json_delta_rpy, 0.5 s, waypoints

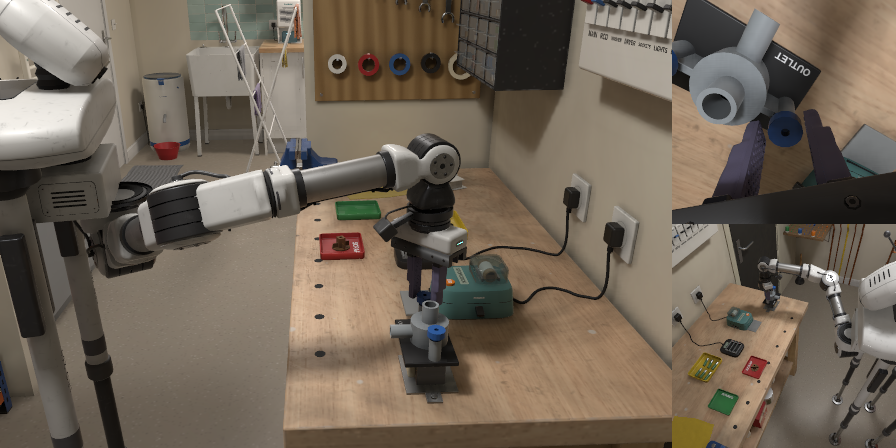R 734 -299 118, 0 0 -100, -55 83 0, 32. Base. Camera 424 -1110 597, 18 91 -38, 98 -20 -1

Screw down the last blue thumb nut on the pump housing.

{"arm": {"position": {"x": 0.1, "y": 0.4, "z": 0.5}, "rotation": {"roll": 0.0, "pitch": -0.1, "yaw": 37.4}}, "base": {"forward": -0.1, "left": 0.0, "turn_left": 0.0}}
